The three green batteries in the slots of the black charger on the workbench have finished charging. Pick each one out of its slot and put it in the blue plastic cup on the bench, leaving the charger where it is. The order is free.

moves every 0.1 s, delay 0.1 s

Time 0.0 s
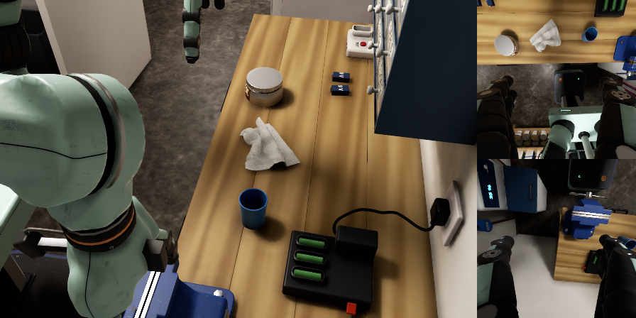C546 R475626309500600500515500599152t500408677i515590678m485590678e387556321 L487613444500600500485500401152t500592677i515409678m485409678e409550487

hold
R502500501501502499500t500504500i500497500m500497500 L502502496t500496500i500504500m500504500
R505501503502504499500t500507500i500493500m500493500 L505505490t500493500i500508500m500508500
R509503506503507498500t500510500i500490500m500490500 L508509483t500490500i500510500m500510500
R512506508504510497500t500510500i500490500m500490500 L512513478t500490500i500510500m500510500
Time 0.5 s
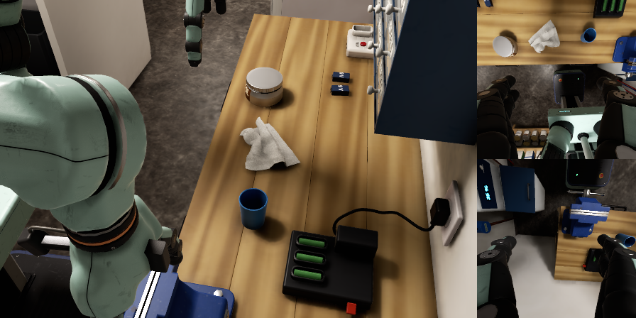C546 R476626310501600502519498598149t500414677i515585679m485585679e387557321 L488614441500600500485500401148t500587677i515416678m485416678e411551485

R514507509504511497500t500509500i500490500m500490500 L513516476t500491500i500510500m500510500
R514507509505511497500t500507500i500489500m500489500 L513518475t500492500i500510500m500510500
R514507509505511497500t500506499i500490499m500490499 L513518475t500494500i500511500m500511500
R513506508505512497500t500506499i500490499m500490499 L512518475t500494500i500511500m500511500
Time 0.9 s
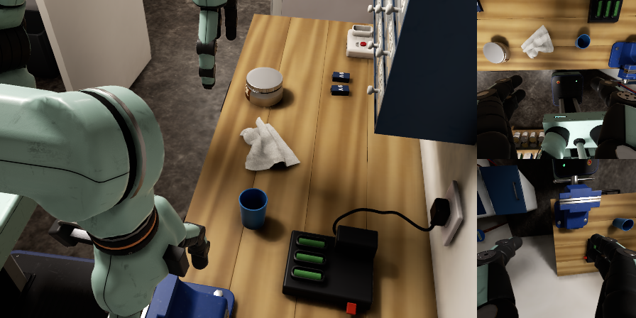C546 R482629314506600508534490593124t500425677i515572679m485572679e389558321 L494621431500600500485500401124t500575677i515428678m485428678e418554479

R513507509506512497500t500506500i500490500m500490500 L511518476499501499500t500494500i500511500m500511500
R513508509506511497500t500507500i500489500m500489500 L511517478499503498500t500493500i500511500m500511500
R513508509506511498500t500508500i500488500m500488500 L510514482499505496500t500492500i500511500m500511500
R513507508506511498500t500509500i500488500m500488500 L507512485498508494500t500492500i500511500m500511500
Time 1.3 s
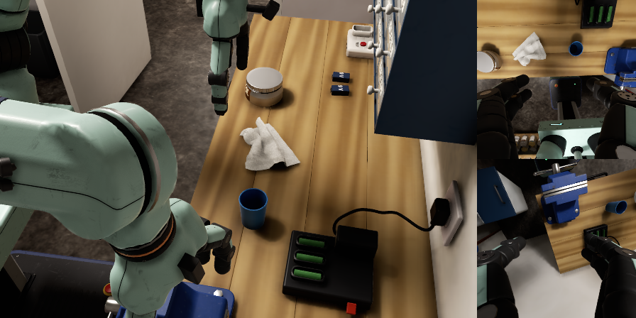C546 R488632318511598514549482585104t500432677i515559678m485559678e392559320 L499629421501600500482500402103t500568677i515441678m485441678e425558472

R513507508506511498500t500509500i500488500m500488500 L505510488497509493500t500491500i500512500m500512500
R513508509506511498500t500509500i500489500m500489500 L505509489497510493500t500491500i500512500m500512500
R514508509506511498500t500509500i500488500m500488500 L505509489498510493500t500491500i500512500m500512500
R513508509507511499500t500509500i500488500m500488500 L505509489499510493500t500491500i500512500m500512500
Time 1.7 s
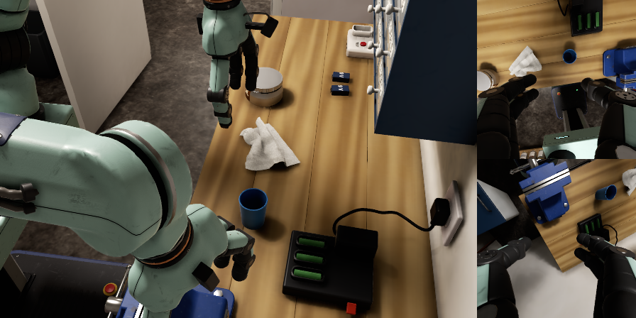C546 R494636322516596521562474574079t500443677i515545678m485545678e394561319 L502633415510599496469499405079t500557677i515455678m485455678e425558472

R513508509507511499500t500509500i500488500m500488500 L505509489499509493500t500491500i500512500m500512500
R513508508507511499500t500510500i500488500m500488500 L505509489499509493500t500490500i500512500m500512500
R513509508507511499500t500511500i500488500m500488500 L505510489499510493500t500489500i500512500m500512500
R513508508507511499500t500511500i500488500m500488500 L505510489499510493500t500489500i500512500m500512500
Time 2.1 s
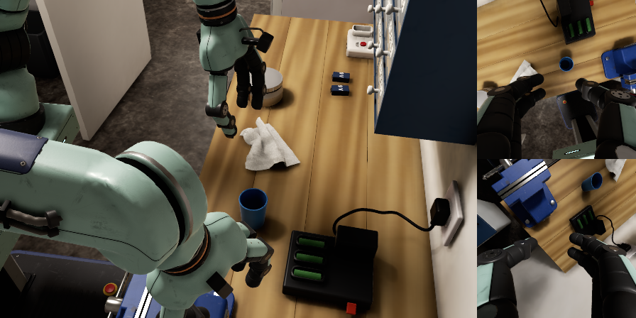C546 R499639325521594527573466560054t500455677i515531678m485531678e397563319 L504637411519598493456502410054t500546677i515469678m485469678e424557473

R513508509507510499500t500512500i500488500m500488500 L505510489499509493500t500489500i500506500m500506500
R513508509507510499500t500512500i500495500m500495500 L505510489500509493500t500489500i500505500m500505500
R513509508507510500500t500512500i500495500m500495500 L505510489500509493500t500488500
R513509508508511500500t500511500i500497500m500497500 L505510488500510492500t500488500
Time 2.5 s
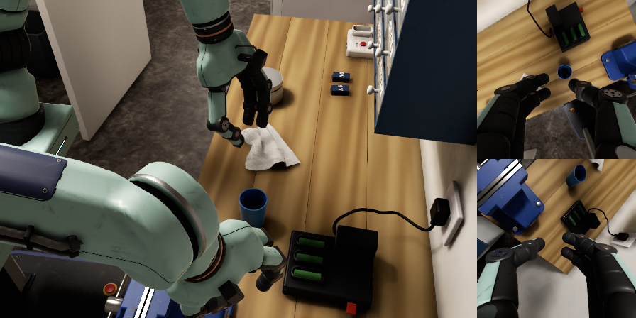C546 R505643329526591533581461544029t500469677i515520678m485520678e400565318 L507642406528595490444507417032t500532677i515478678m485478678e424557473

R513509508508511500500t500511500i500497500m500497500 L505510489500509492500t500496499i500504499m500504499
R513509509508510500500t500503499i500496499m500496499 L505509489500509492500t500492496i500508497m500508497
R513509509508510500500t500509496i500491497m500491497 L505510489501509492500t500498500i500500499m500500499
R513508509508510500500t500502500i500499500m500499500 L505510489501509492500i500498501m500498501
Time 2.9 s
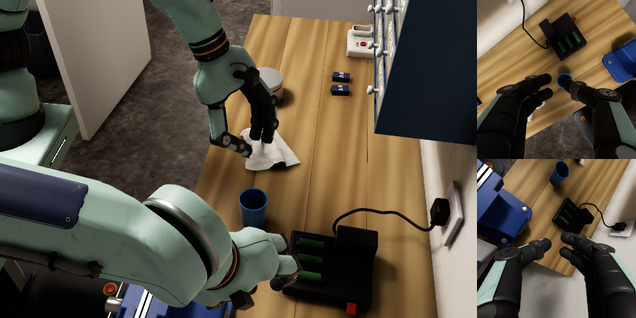C546 R511647333531587539587457526015t500479676i515516678m485516678e403567317 L509646401537592486435515426016t500522675i515484677m485484677e424558472

R513509509508509501500t500504499i500498499m500498499 L505510489501509492500
R513509509509509501500t500507498i500496498m500496498 L505510489501509492500i500498501m500498501
R513509508509510501500t500499501i500503501m500503501 L505511489502508492500
R512509507509510501500t500498502 L505510489502508492500
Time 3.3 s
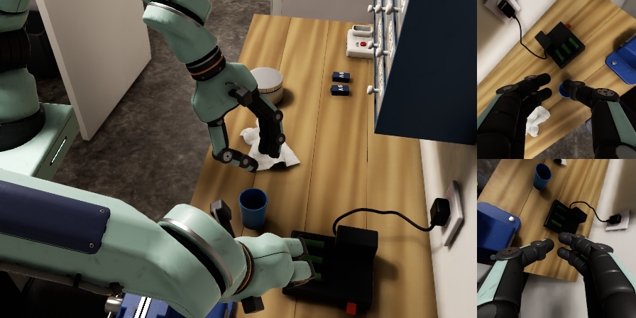C546 R517650337535582545590457508003t500486674i515511676m485511676e406570316 L512650396545587482428524435020t500522677i515480678m485480678e425558470

R512509508509509501500 L505510489502508492500
R513510509509509502500 L506510490502508492500
R513510509509509502500 L505511490503508492500e503503492
R513509508509509502500 L505511489503508491500
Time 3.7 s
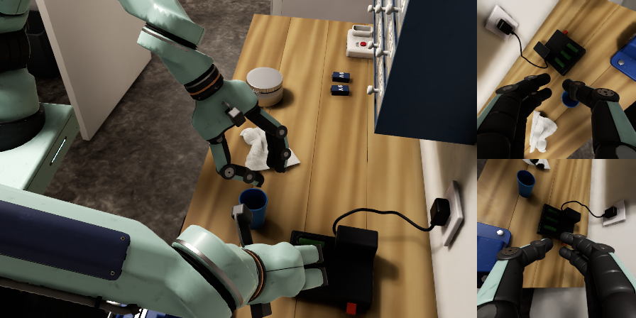C546 R522654341539577550591460490011t500482677i515516678m485516678e410574315 L515655391553583480424535445020t500522677i515480678m485480678e425559467

R513509508509509502500 L505511489503508491500
R513509509509508502500 L505511489503508491500
R513509509509508502500 L505510489503508491500
R513509508510508502500 L505511489503507492500
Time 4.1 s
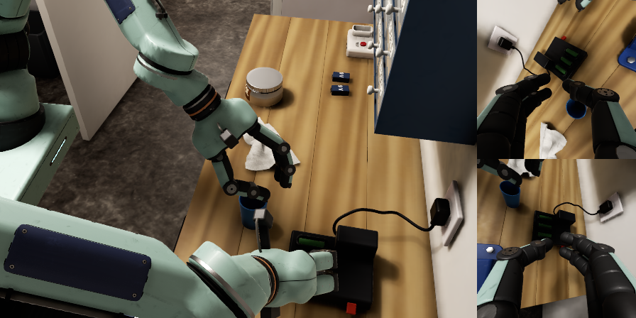C546 R528658345543572555590466474011t500482677i515516678m485516678e414578314 L517659386560576477423547456020t500522677i515480678m485480678e426560461

R516512510508507502500 L505511490503507492500
R521516514505504501500 L505511490504507491500
R525518518 L505511490504507491500
R525519517 L505511489504506491500
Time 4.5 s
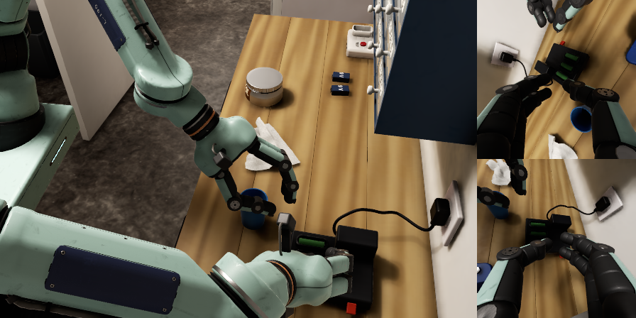C546 R534663349546567558589471464011t500482677i515516678m485516678e420584314 L519663382566571474425557466020t500522677i515480678m485480678e426561453

R525519516 L505511489504506491500
R525519517 L504511489504507490500
R525520517 L505512490504506490500
R524520517 L505512490505506491500
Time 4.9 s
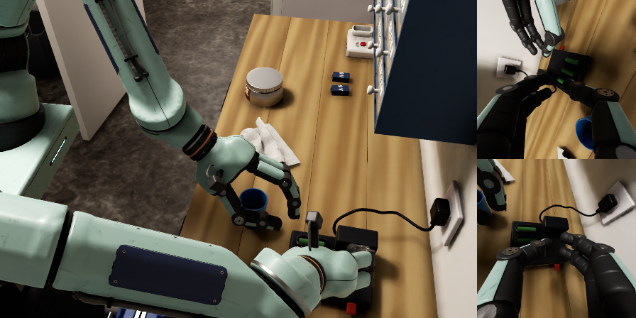C546 R547672357546567558589471464011t500482677i515516678m485516678e430594319 L522669377573562472432570478020t500522677i515480678m485480678e429565448

R520518513 L504510491504505492500
R515513510 L502507493503504494500
R509508505 L501505497502502496500
hold
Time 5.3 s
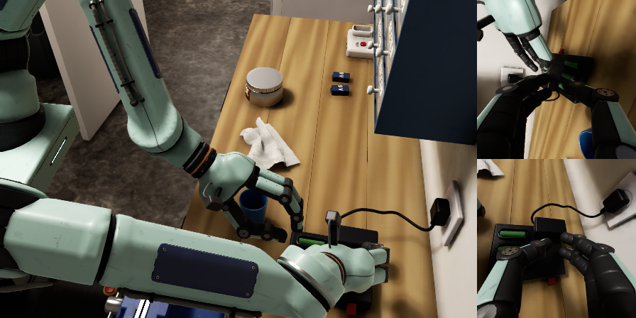C546 R554679362546567558589471464011t500482677i515516678m485516678e438604324 L523673374577557470438577486020t500522677i515480678m485480678e433569445

hold
hold
hold
R500500501
hold
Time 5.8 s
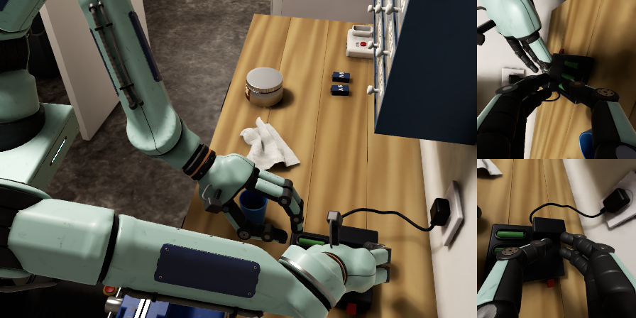C546 R555680362546567558588471464011t500482677i515516678m485516678e438605325 L523673374578556470439578487020t500522677i515480678m485480678e433570444

hold
R500500501
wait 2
R500501500 L501501500
R500506500500501500500 L506507498500501500500
R501512501 L511514496
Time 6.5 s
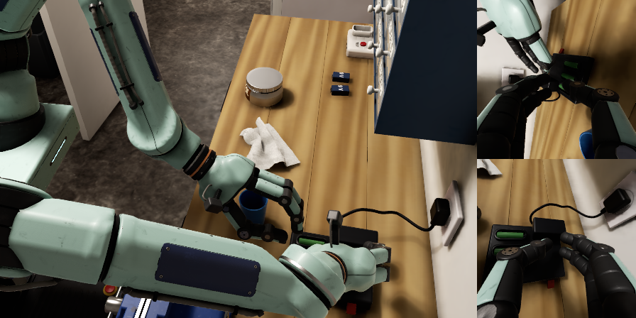C546 R555680363546567558588471464011t500482677i515516678m485516678e438605325 L524673374578556470439578487020t500522677i515480678m485480678e433570444

R501515501 L511519496
R501514500501501500500 L507518497499501500500e517516502
R499512500 L503514499e514513505
R499511501500500500500 L502509500e509508503
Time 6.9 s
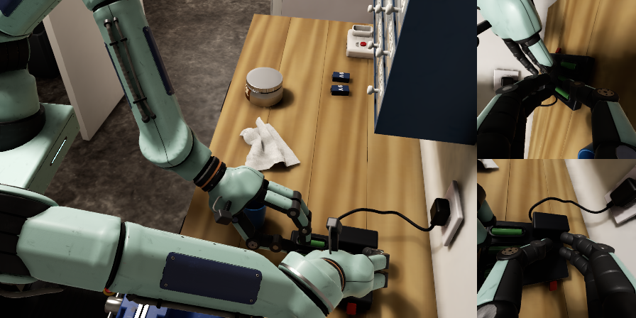C546 R555685363547567558588471462011t500482677i515516678m485516678e439607324 L527680372577556469438578488020t500522677i515480678m485480678e439576443

R500510501 L500507499
R500510499 L500506499
R499512499 L504506500
R498515499 L508506499t500501500
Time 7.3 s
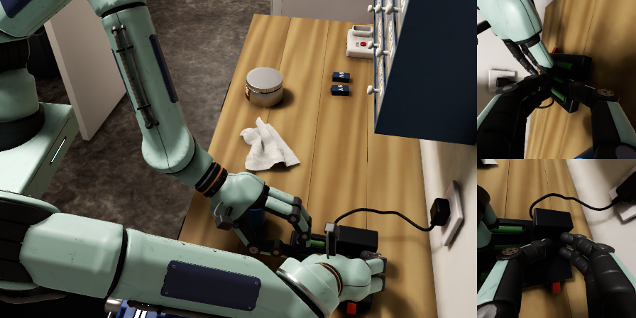C546 R555688363547566558588471462011t500483676i515516678m485516678e440609324 L528683372577556469439578487019t500521677i515480678m485480678e442579444

R497517500t500498501 L509505499
R495519500t500497501 L510504499t500504501
R496520500t500495501 L512504498
Rt500494502m500495500 L513503498t500505502
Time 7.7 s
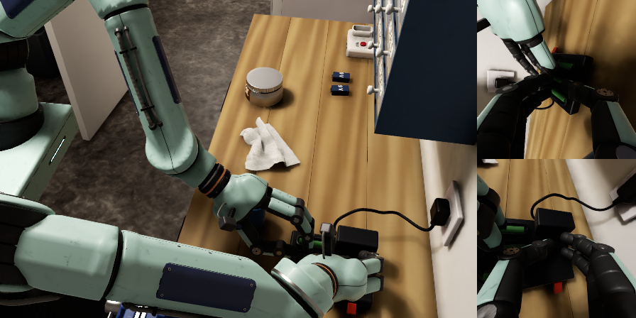C546 R554688364549565558587469462010t500486675i515516678m485520678e439609322 L529684372577556468438578488017t500519675i515480678m485480678e443580444

R498519499t500492503m500493500 L512503499
Rt500494503m500495499 L510502500t500504502
Rt500498501i500498499m500493498 L508501500t500504502
Rt500501500i500496499m500491497 L507500500t500504502
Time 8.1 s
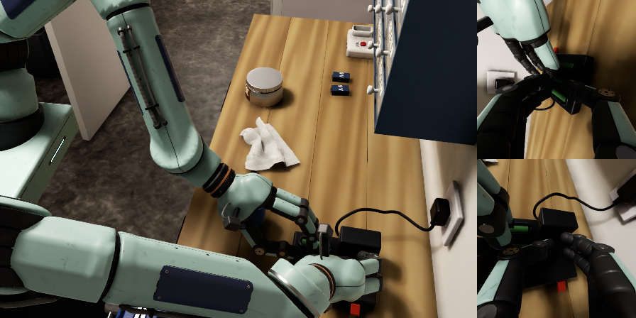C546 R554688364549565558587468462011t500487674i515516678m485524680e439608322 L531683371576556468438577488019t500521676i515480678m485480678e443580444

L507499500t500503502
Rt500501500i500497499 L506499500
Ri500498499m500489497 Lt500500501
L505500499
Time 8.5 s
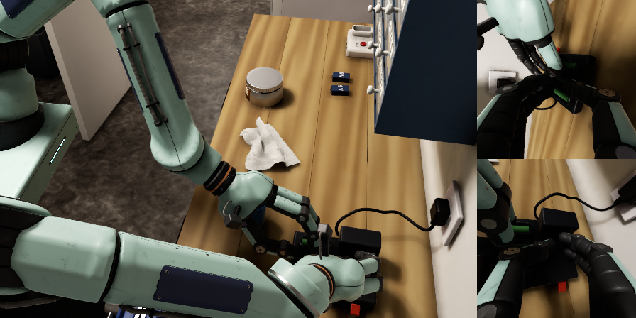C546 R554689364549565558587468462008t500489674i515513677m485526679e439608322 L531682371576556468438577488023t500526678i515480678m485480678e443579444

Lt500497500
L505500499
L505500499t500495499
R499517499i500499500 L505499499
Lt500493498
Rm500489498 L505498499
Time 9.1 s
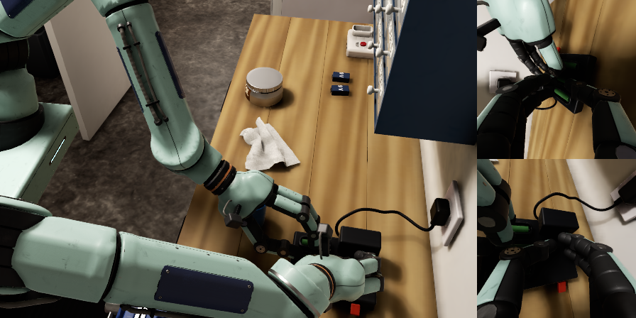C546 R554689364549565558587468462006t500490674i515511676m485525678e439608322 L531681372576556469438577488024t500527678i515480678m485480678e442579444

R498517499 Lt500492497
L505498499t500491497
R500514498 L505498499t500491497
R501511498 L503499500t500497499
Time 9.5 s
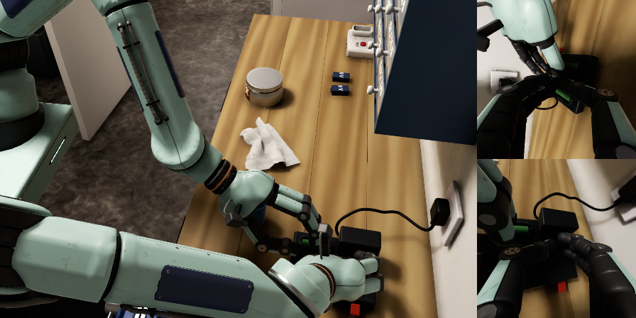C546 R554689364549565558587468462006t500490674i515511676m485525678e439608322 L532680371577556469438578487017t500520676i515480678m485480678e442579444

R501510498i500501500 L499498500t500503501
Rt500493503i500506502m500492501 L497497501
Rm500493501
Rt500494502m500492501
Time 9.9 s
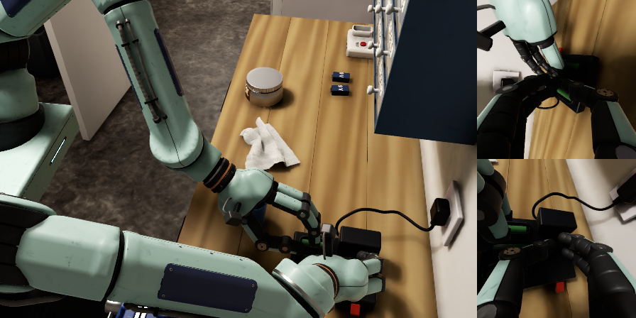C546 R555688363549566558587469462008t500487675i515513677m485521678e439609322 L531679372577556469439578487018t500521676i515480678m485480678e442578444

Rt500495502m500492500 Lt500501500
Rt500494501m500492499 L501501500
Rt500494502m500492499
hold
Rt500494502m500492498
Rm500492498 L502502500
Rt500494502m500491497
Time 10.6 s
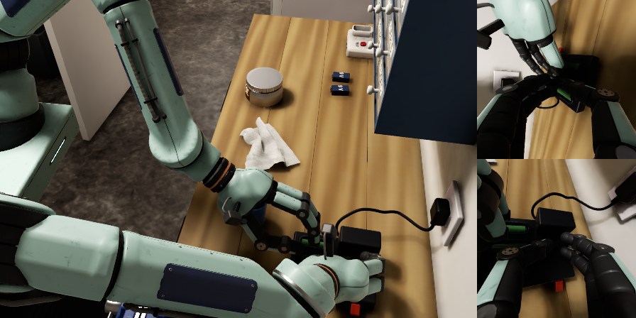C546 R555688363549566558587469462011t500484676i515516678m485518679e439609322 L531679372577556469439578487019t500522676i515480678m485480678e442578445

hold
Rt500493503m500491497
hold
R498510501m500490497 L500499499
R499503500 L497498499
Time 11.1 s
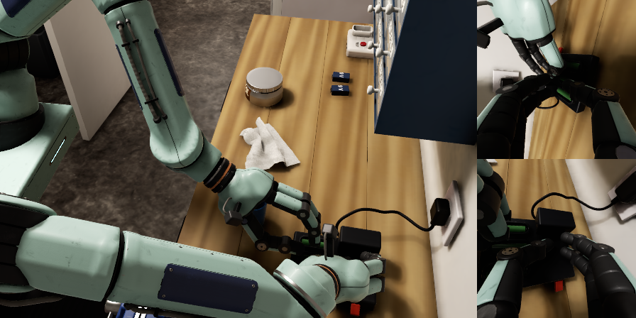C546 R555688363548566558587469462011t500484676i515516678m485518679e439609323 L532680372577556469439578487019t500522676i515480678m485480678e442578445

R500496500t500489503i500504500m500494497 L494497499
R500489501t500485502i500507500m500501498 L492497500e494494498
R501486501502501501500t500482500i500510500m500513500 L492497501
R502490499505502501500t500491499i500511500m500518502 L493499502
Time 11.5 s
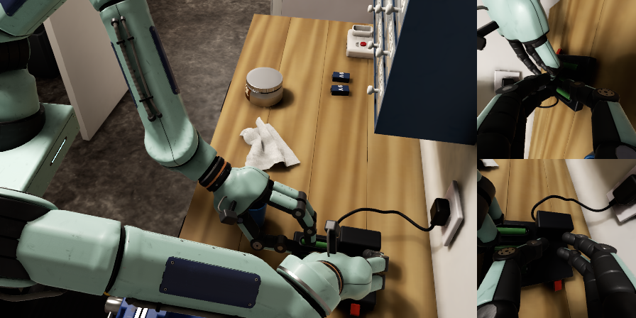C546 R555686363547567558588471462019t500474678i515519678m485512676e439608324 L529679372577556469439578487019t500522676i515480678m485480678e440576444

R504497497509503503500t500495498i500512500m500518502 L496501501
R506500496512504504500t500498499i500510500m500514501
R508500496514504504500
R508502496515504504500
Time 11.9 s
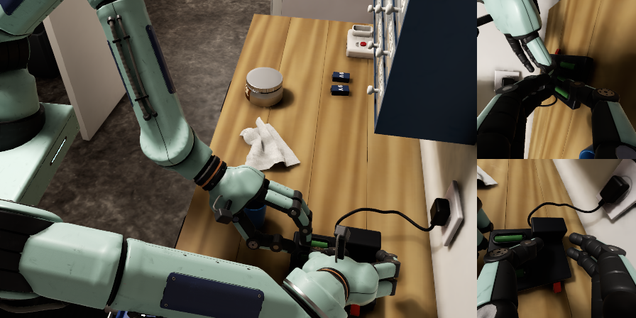C546 R557683362547560564587481454047t500464677i515534678m485533678e440611322 L528678372577556469438578487019t500522676i515480678m485480678e439576445

R507504496516504505500
R507506496516503505500
R506505497514503504500
R504505499510502503500
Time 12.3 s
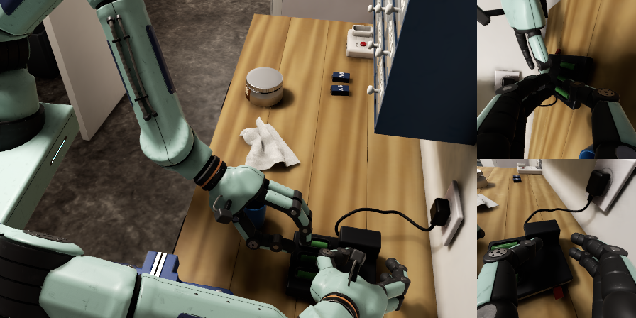C546 R560684361546548574585499448050t500463677i515535678m485535678e443624321 L528678372577556469438578487019t500522676i515480678m485480678e439575445

R502503499506501502500
hold
hold
hold
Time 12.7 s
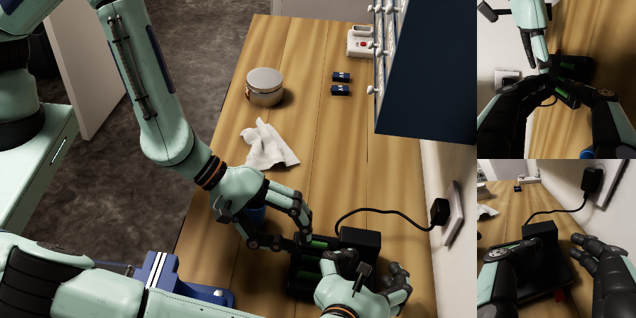C546 R561685361546544577584505447050t500463677i515535678m485535678e444631321 L528678372577556469438578487019t500522676i515480678m485480678e439575445

hold
hold
L499499500
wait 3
R500503501 L502502499
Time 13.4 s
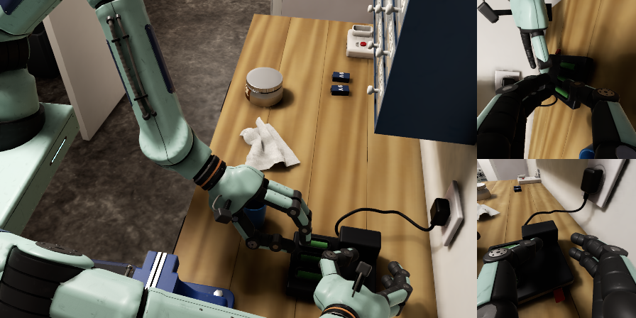C546 R561685361546544577584505447050t500463677i515535678m485535678e444631321 L527678372577556469439578487019t500522676i515480678m485480678e439575445

R499506501 L504503499501500500500
R499508501 L504506499
R500508500 L502508499
R499509501 L500509500500499500500
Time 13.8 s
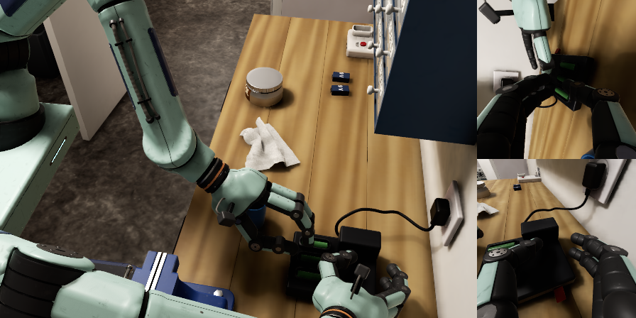C546 R561688361546544577584505447050t500463677i515535678m485535678e444632321 L529680371577556469438578488019t500522676i515480678m485480678e440576444

R498510501 L500508500
R497510501 L500507500
R498509501 L501506500
R498511501 L504505499
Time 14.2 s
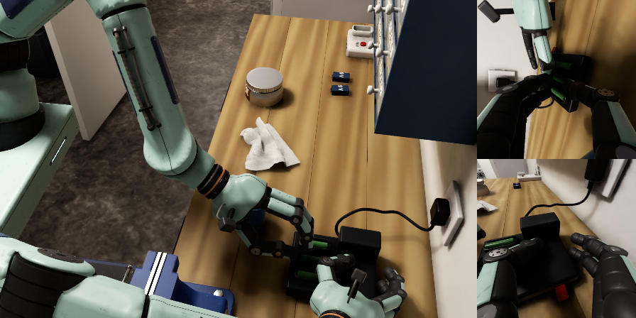C546 R560691361546543577584505447049t500464677i515535678m485535678e444634321 L529683371577556470439578487019t500521676i515480678m485480678e442579443

R497513500 L507505499
R497514500 L509504499
R496514500t500496501 L509504499t500504502
R496514500 L510503499t500506503
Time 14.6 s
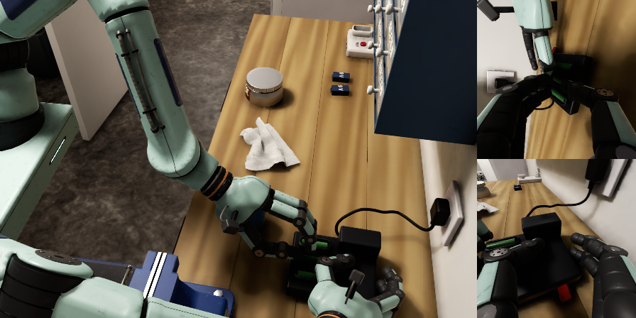C546 R559691361547542578584506446047t500466676i515535678m485536678e444634320 L530684371577556470439578488016t500518675i515480678m485480678e443580442

R496514500t500494501 L512503499
Rt500493502m500496500 L512502499t500507503
Rt500492502m500494500 L511502500
Rt500491502m500492499 L510501500t500506503e500503497
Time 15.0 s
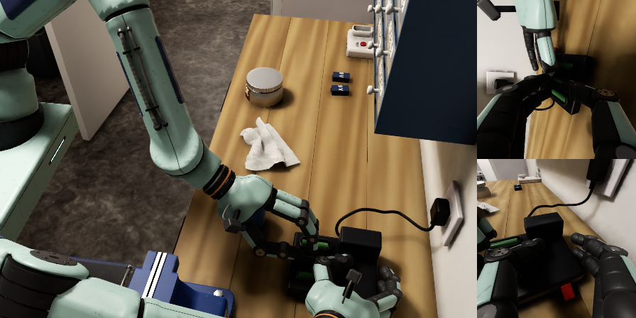C546 R559691362547542578584506446048t500467676i515535678m485541679e443633319 L531683371576557469438577488019t500521676i515480678m485480678e443580442

Rt500490502m500491499 L510501500e500502496
Rt500489502m500491498 L509501499
Rm500490498
Rt500489502m500490498
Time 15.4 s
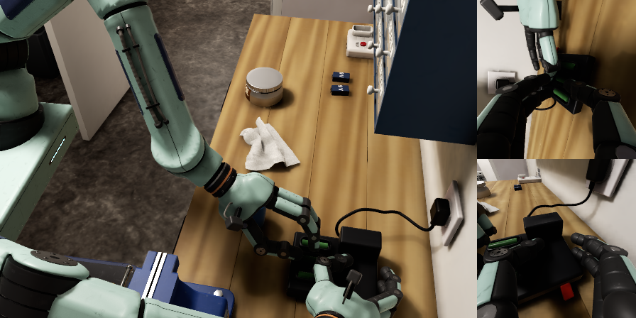C546 R559691361547542578584506446049t500466676i515535678m485539679e443633319 L531682371576557470437577488022t500525677i515480678m485480678e442579442

Rt500489502m500489498 Lt500501502
Rt500489502 Lt500500501
Rm500488497 L508503499t500499501
Rm500487497 L509502499
Rm500486497 L509501499t500498500
Rt500490501 L508500499
Rm500485496 Lt500496500
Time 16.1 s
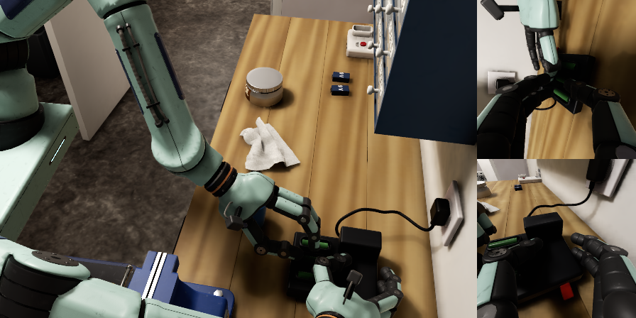C546 R559691361547542578584506446052t500463677i515535678m485539679e443633319 L531682371576558469437577488023t500525678i515480678m485480678e442579442

Rm500485496 L508500498t500495499
Rt500495501i500499500m500491498
Rt500502500i500497499m500494498 L508499498t500494499
Rt500507499i500494499m500493498 Lt500493498
R497514500t500509498i500493498m500490498 L508498499t500492498
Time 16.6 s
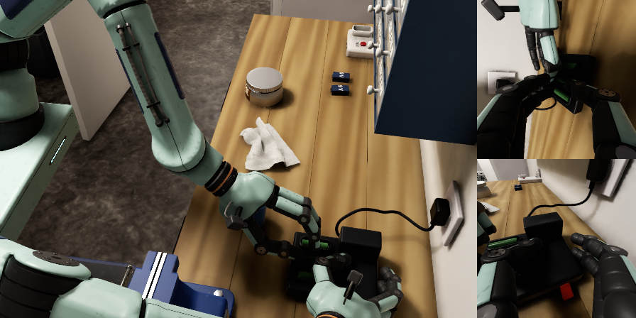C546 R559691361547542578584506447052t500463676i515535678m485540679e443634319 L532682371576558470437577489024t500526678i515480678m485480678e441579442

Rt500507499i500495499 L507498499t500491498
Rt500505499i500498499m500489498 Lt500490497
R501513498t500504500i500501501m500490499 L507497499t500489497
R503512498t500502500i500502501 L506497499t500488496
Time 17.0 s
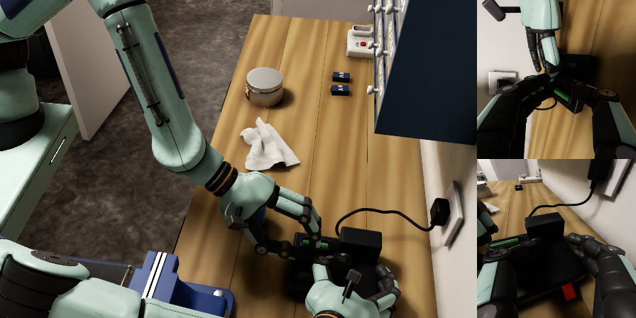C546 R558691362546542578584506447048t500465676i515529676m485542678e443633319 L532681371576557470437577488024t500527678i515480678m485480678e441579442

Ri500503501m500491499 L504496500t500488496
Rt500502500 L500497501t500495499
R500512499t500502500i500502500m500494499 Lt500504501
Ri500502500 Lt500506502
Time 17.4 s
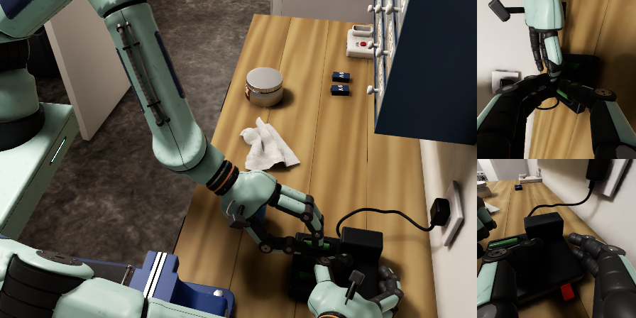C546 R559691361546542578585506447050t500464676i515531677m485541679e444634320 L533680371577556470438578488013t500515675i515480678m485480678e441578442

Lt500505501
Lt500503501
Rt500503500i500499500m500493499
Rt500504500m500492499
Rt500504499i500498500
hold
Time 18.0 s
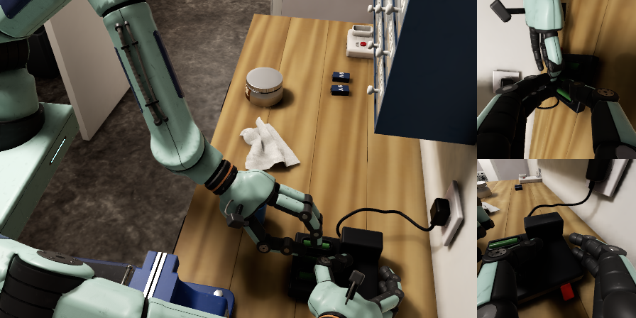C546 R559691361546542578585506447050t500464676i515531677m485540678e444635320 L532680371577556470439578487019t500522677i515480678m485480678e441578442

Rm500493499 L502501500
Rt500503500i500501500
Ri500501500
hold
R500512500 L498500500
L492498501
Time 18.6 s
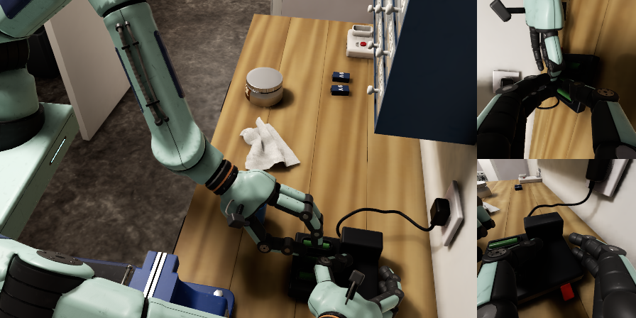C546 R559691361546542578585506447050t500463676i515532677m485540678e444634320 L532680371577556470439578487019t500522677i515480678m485480678e441578442

L489497501
L489498502
L492500502
L497501501
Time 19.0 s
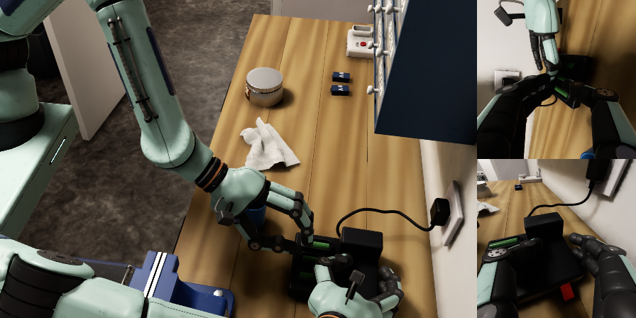C546 R559691361546542578585506447050t500463676i515532677m485540678e444635320 L528679372577556470439578487019t500522677i515480678m485480678e440576444

hold
hold
L505505498
L508509497
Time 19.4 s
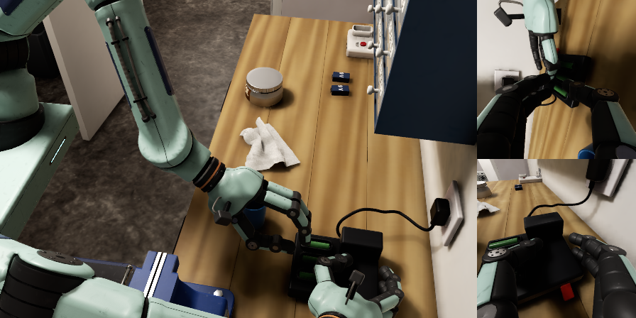C546 R559691361546542578585506447050t500463676i515532677m485540678e444635320 L527679372577556470439578487019t500522677i515480678m485480678e439576444

L507511497
L504509499500499500500
R500513499 L502507500e501504495
R500515499 L502507500e501504496
